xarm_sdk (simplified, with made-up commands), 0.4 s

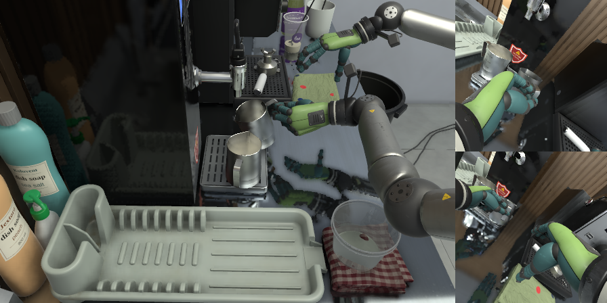R 728 -182 161, 22 26 -94, 61 71 34, 96, tips 15 -12 123, 21 106 124, 4 106 125, -13 107 122, -28 104 102. L 734 -10 129, 92 -18 -34, -18 -98 2, 0, tips 17 -40 124, 24 -54 126, 7 -52 124, -10 -41 57, -22 -41 52. Camera 270 667 694, 52 -54 -66, -72 -69 0
right.set_servo_cartesian([727.7, -181.9, 160.5, 160.0, -0.1, 139.5])
right.set_gripper_position(850)
right.move_thumb(15.0, -12.0, 123.1)
right.move_index(21.1, 105.7, 124.2)
right.move_middle(4.0, 106.3, 125.3)
right.move_ring(-12.5, 106.7, 121.6)
right.move_little(-28.1, 104.4, 102.2)
left.set_servo_cartesian([734.4, -9.5, 128.7, 177.4, -70.0, -8.1])
left.set_gripper_position(0)
left.move_thumb(16.6, -39.7, 123.9)
left.move_index(24.2, -53.6, 125.9)
left.move_middle(6.8, -51.7, 124.0)
left.move_ring(-9.8, -41.1, 57.3)
left.move_little(-21.5, -40.8, 51.7)

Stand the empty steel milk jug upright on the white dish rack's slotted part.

right.set_servo_cartesian([727.7, -182.1, 160.5, 160.0, -0.1, 139.4])
right.move_ring(-12.6, 106.7, 121.6)
left.set_servo_cartesian([705.6, -11.6, 183.3, 177.6, -70.1, -8.2])
left.set_gripper_position(1)
left.move_thumb(17.1, -57.7, 116.6)
left.move_index(21.2, -41.4, 120.5)
left.move_middle(5.7, -47.8, 121.7)
left.move_ring(-10.2, -42.4, 55.9)
left.move_little(-21.7, -42.1, 51.0)
